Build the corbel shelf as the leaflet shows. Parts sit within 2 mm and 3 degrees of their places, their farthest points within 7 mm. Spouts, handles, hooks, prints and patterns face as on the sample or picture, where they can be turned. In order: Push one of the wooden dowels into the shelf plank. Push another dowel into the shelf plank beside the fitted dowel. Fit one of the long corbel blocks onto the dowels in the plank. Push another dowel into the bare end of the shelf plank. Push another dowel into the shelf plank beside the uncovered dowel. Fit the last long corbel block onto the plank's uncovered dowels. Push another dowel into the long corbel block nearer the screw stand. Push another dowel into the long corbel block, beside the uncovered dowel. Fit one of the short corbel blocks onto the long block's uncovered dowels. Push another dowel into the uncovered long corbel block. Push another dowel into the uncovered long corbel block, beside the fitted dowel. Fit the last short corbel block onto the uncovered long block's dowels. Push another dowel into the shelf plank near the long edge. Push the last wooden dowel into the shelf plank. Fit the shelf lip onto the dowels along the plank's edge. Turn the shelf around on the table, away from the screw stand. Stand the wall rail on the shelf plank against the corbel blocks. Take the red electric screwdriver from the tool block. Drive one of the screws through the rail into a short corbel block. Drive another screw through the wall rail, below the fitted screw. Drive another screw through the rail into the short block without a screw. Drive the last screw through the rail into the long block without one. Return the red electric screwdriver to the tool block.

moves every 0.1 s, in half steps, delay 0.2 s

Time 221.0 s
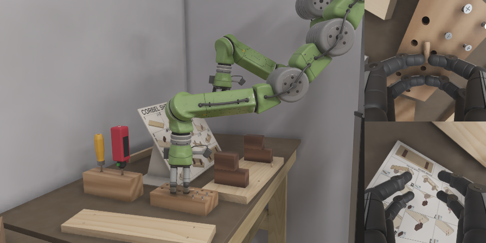C510 R533552582486599499509500400039t518472647i518527647m482527647r482473647e613521589 L493598485494600500499500400003t518511629i518492629m482494630r482506630e573521489

Lm500504498
hold
L502498501
L504494501
L503490499
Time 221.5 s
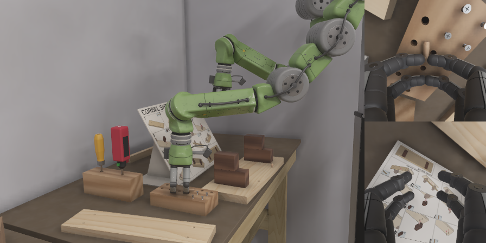C510 R533552582486599499509500400039t518472647i518527647m482527647r482473647e613521589 L493598485494600500499500400003t518510630i518491630m482494630r482506630e573521489

L503486499i500505498m500505498r500495498
L502480501
L504480501
L504484501
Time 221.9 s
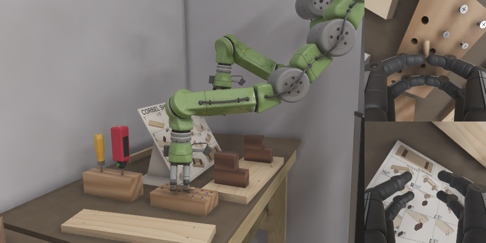C510 R533552582486599499509500400039t518472647i518527647m482527647r482473647e613521589 L493596485494600500499500400002t518510630i518492630m482494630r482506630e574522489

L502486501
L500490500
hold
hold
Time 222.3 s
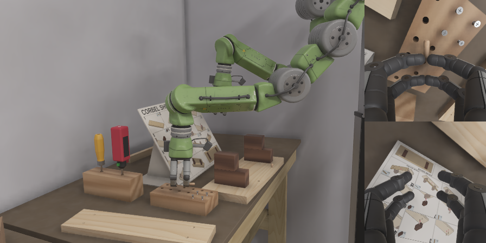C510 R533552582486599499509500400039t518472647i518527647m482527647r482473647e613521589 L494593485494600500499500400002t518510630i518492630m482494630r482506630e574522489

hold
L501496496497492501500
L498492493492484505500
L494490487486474510500
L491488479480464514500
